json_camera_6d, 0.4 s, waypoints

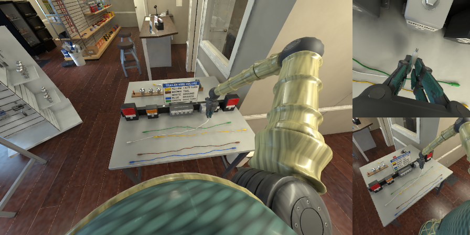R 286 -24 1062, 0 67 74, 99 -8 7, 11. Base. Camera 843, 0 -68 -74
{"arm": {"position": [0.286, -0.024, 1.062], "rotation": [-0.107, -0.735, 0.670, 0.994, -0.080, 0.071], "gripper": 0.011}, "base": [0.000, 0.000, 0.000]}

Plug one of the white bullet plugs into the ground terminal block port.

{"arm": {"position": [0.292, -0.024, 1.063], "rotation": [-0.124, -0.733, 0.669, 0.992, -0.093, 0.083], "gripper": 0.000}, "base": [0.000, 0.000, 0.000]}
